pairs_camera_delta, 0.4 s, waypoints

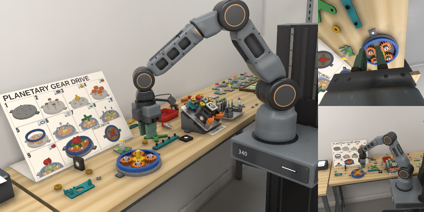R -38 90 1044, 7 95 30, 63 19 -75, 25. Base. Camera 482, -7 -95 -29

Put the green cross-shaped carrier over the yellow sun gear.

position x=-11 y=-29 z=+98 rotation rx=+1.6 ry=+19.9 rz=+6.2 | base forward=+0 left=+0 turn_left=+0.0
